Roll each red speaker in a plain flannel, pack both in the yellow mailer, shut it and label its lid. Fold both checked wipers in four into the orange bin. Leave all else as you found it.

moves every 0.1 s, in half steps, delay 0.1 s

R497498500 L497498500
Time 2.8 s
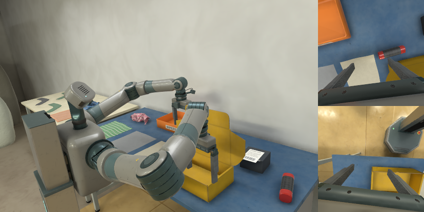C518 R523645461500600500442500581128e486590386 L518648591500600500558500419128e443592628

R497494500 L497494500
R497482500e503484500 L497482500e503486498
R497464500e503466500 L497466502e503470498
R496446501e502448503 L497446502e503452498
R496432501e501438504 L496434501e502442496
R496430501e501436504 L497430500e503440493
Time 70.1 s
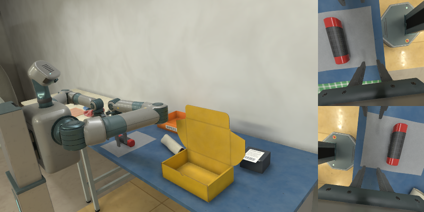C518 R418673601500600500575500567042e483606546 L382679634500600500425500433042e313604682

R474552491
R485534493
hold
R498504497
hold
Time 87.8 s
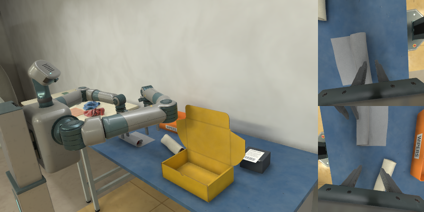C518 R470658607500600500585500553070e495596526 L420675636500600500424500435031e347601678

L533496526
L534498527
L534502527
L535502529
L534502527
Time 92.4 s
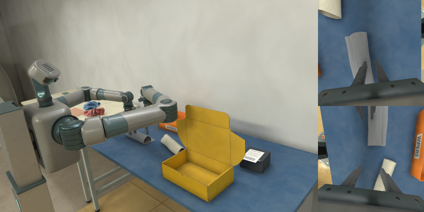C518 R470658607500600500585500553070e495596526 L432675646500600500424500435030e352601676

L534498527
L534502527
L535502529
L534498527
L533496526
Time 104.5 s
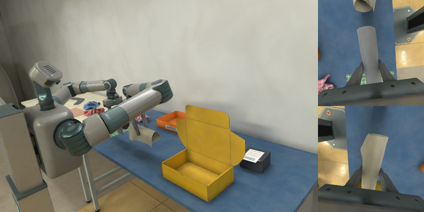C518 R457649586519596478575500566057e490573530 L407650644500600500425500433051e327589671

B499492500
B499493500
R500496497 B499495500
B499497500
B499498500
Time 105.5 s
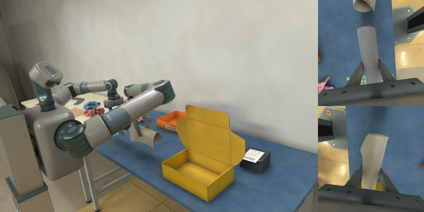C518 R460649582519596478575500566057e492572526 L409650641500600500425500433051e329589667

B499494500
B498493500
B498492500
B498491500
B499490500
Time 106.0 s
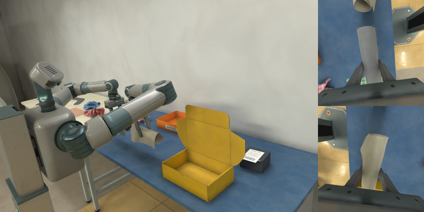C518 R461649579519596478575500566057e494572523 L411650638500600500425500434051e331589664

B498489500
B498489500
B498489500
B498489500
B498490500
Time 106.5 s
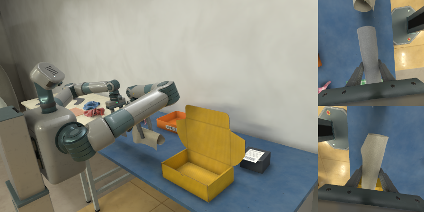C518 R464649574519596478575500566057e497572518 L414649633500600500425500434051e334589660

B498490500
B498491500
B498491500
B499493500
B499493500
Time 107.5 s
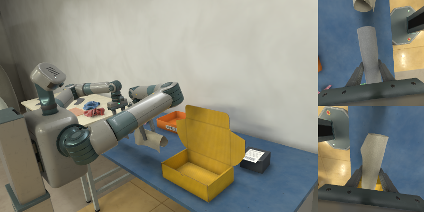C518 R468649567519596478575500566057e501572511 L418650626500600500425500433051e337589653

B500498500
B499496500
B499495500
B499494500
B499493500
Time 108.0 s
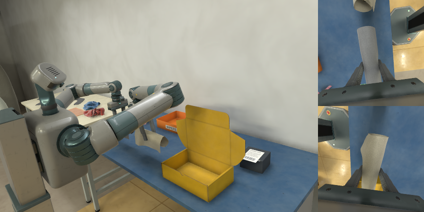C518 R469649566519596478575501566057e502572510 L418650625500600500425500433051e338589652

B498491500
B498491500
B498490500
B498490500
B498489500
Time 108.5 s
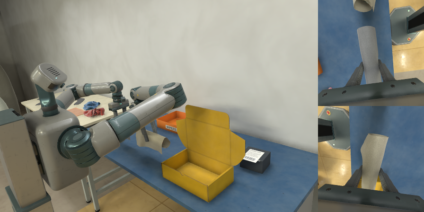C518 R471649562519596478575500566057e504572506 L421649621500600500425500434051e340589648

B498489500
B498489500
B498490500
B498490500
B498491500
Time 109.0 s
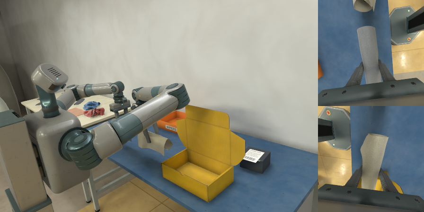C518 R474649558519596478575500566057e507572502 L424650616500600500425500434051e343589643

B499491500
B499493500
B499494500
B499495500
B499496500
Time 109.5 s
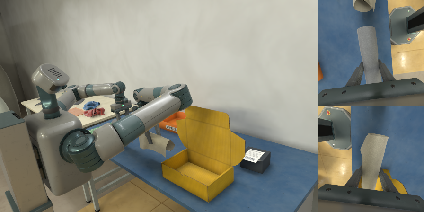C518 R476649554519596478575501566057e509572498 L426650613500600500425500433051e345589640

hold
hold
B500499500
B500498500
B500496500
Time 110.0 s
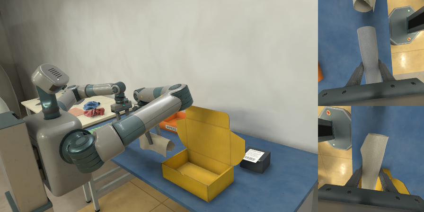C518 R477649553519596478575500566057e509572497 L426650612500600500425500434051e346589639

B499495500
B499493500
B498492500
B498491500
B498491500
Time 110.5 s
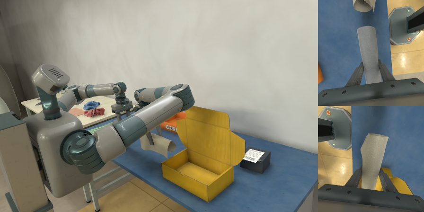C518 R478649551519596478575500566057e511572495 L428650609500600500425500433051e348589636

B498490500
B498490500
B498489500
B498489500
B498489500
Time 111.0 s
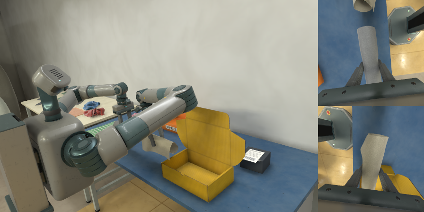C518 R481649546519596478575500566057e513572490 L430650605500600500425500434051e350589632

B498490500
B498490500
B499491500
B499492500
B499493500
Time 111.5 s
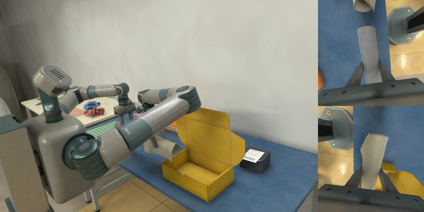C518 R483649542519596478575500566057e516572486 L433650600500600500425500433051e353589627

B498494500
B499495500
B499496500
hold
hold
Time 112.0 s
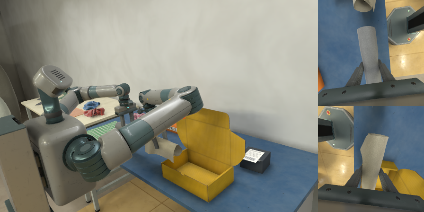C518 R485649539519596478575500566057e518572483 L434649598500600500425500433051e354589625

B500499500
B500498500
B500496500
B499495500
B499493500
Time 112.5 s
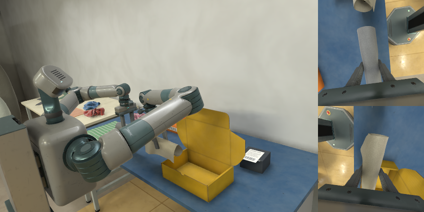C518 R485649538519596478575501566057e518572482 L435650597500600500425500433051e355589624

B498492500
B498491500
B498491500
B498490500
B498490500
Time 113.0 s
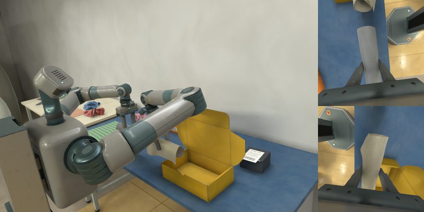C518 R488649535519596478575500566057e520572479 L437649593500600500425500434051e357589620

B498489500
B498489500
B498489500
B498490500
B499490500
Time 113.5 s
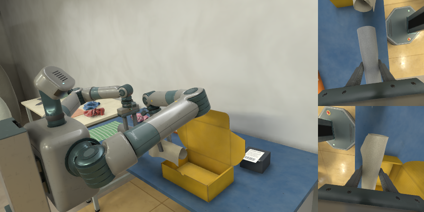C518 R491649530519596478575500566057e523572474 L440650589500600500425500433051e360589615

B499491500
B498492500
B498493500
B499494500
B499495500
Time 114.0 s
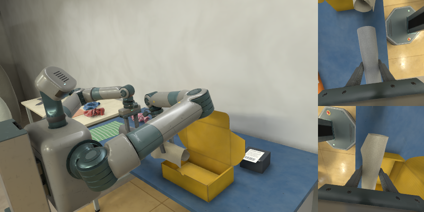C518 R493649526519596478575501566057e525572470 L442650585500600500425500433051e362589612

B499496500
hold
hold
B500499500
B500498500
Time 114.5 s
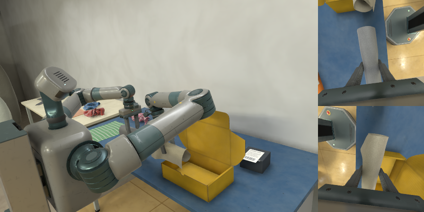C518 R494649524519596478575500566057e526572468 L443650583500600500425500433051e363589610

B499496500
B499495500
B499493500
B499492500
B498491500
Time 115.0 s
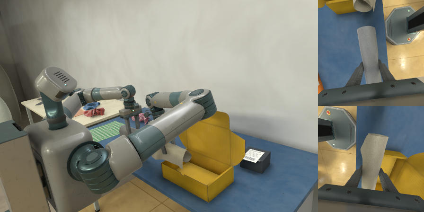C518 R495649523519596478575500566057e527572467 L444649581500600500425500433051e364589608

B498491500
B498490500
B498490500
B498489500
B498489500
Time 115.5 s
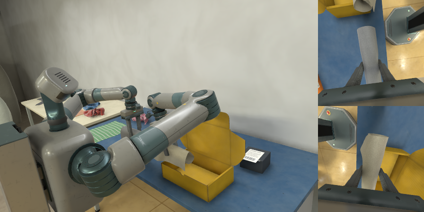C518 R497649518519596478575500566057e530572462 L447650577500600500425500433051e366589604

B498489500
B498490500
B498490500
B498491500
B499492500
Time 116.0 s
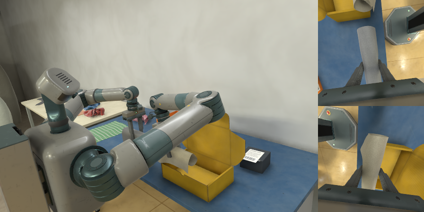C518 R500649514519596478575500566057e533572458 L450650572500600500425500433051e369589599

B499493500
B499494500
B499495500
B499497500
B500498500
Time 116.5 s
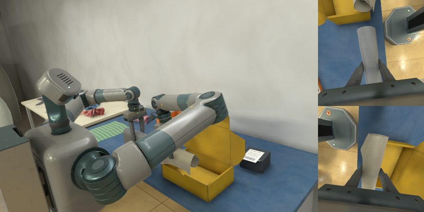C518 R502649511519596478575501566057e535572455 L451650569500600500425500433051e371589596

hold
B500499500
B499498500
B499496500
B499494500
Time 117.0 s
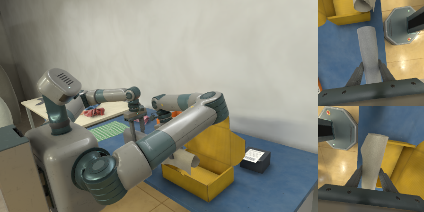C518 R502649510519596478575501566057e535572454 L452650569500600500425500433051e372589596

B499493500
B499492500
B498492500
B498491500
B498490500
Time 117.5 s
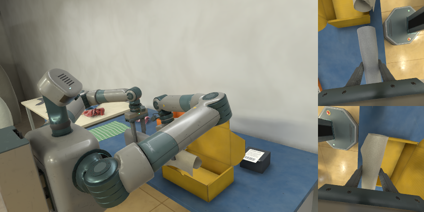C518 R504649507519596478575501566057e537572451 L454650566500600500425500434051e373589592

B498489500
B498489500
B498489500
B498490500
B498490500
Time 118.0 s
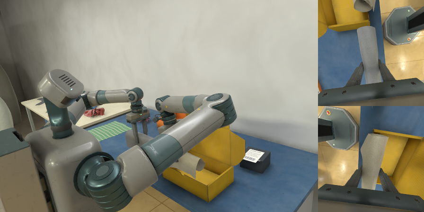C518 R507649502519596478575500566057e540572446 L457649561500600500425500433051e376589588

B498490500
B498491501
B499492500
B499493500
B499494500
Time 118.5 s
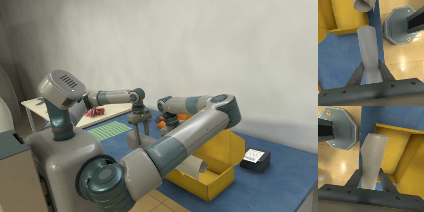C518 R509649498519596478575500566057e542572442 L459649557500600500425500433051e378589583

B499495500
B499496500
hold
hold
B500499500
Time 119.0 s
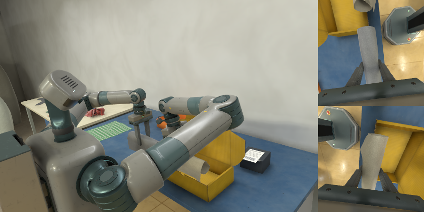C518 R511649496519596478575500567057e543572440 L460650554500600500425500433051e380589581

B500497500
B499494500
B499492500
B498491500
B498491500
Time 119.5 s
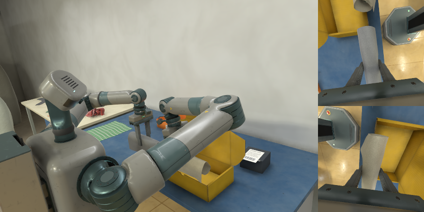C518 R512649494519596478575501567057e544572438 L461650553500600500425500433051e381589580

B498490500
B498490500
B498490500
B498491500
B499491500
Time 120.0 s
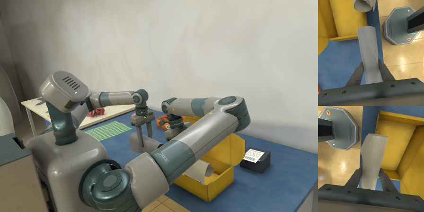C518 R514649490519596478575501566057e547572434 L464650549500600500425500433051e383589575

B499493500
B499495500
B499497500
hold
hold
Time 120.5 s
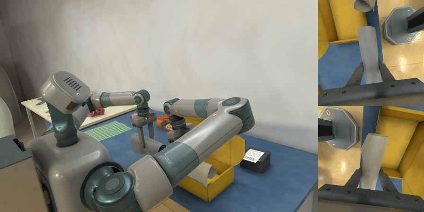C518 R516649487519596478575501566057e549572431 L465650546500600500425500433051e385589572

hold
hold
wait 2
R504496509502500499500
R509496526504500495500
R515496546505500494500
